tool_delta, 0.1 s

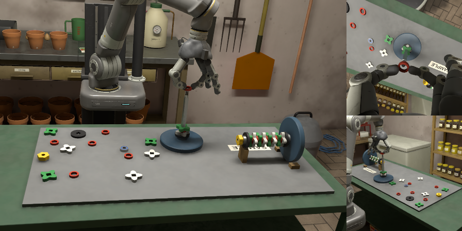R 98 481 1297, -7 100 -6, 87 9 49, 21, tips 0 -25 158, 30 106 170, 0 20 160, -30 105 171. Base. Camera 713, 4 41 91, 100 -9 0

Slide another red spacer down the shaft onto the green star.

R500500511500500500485t500503499i500500500m500496499r500500500 B500500500
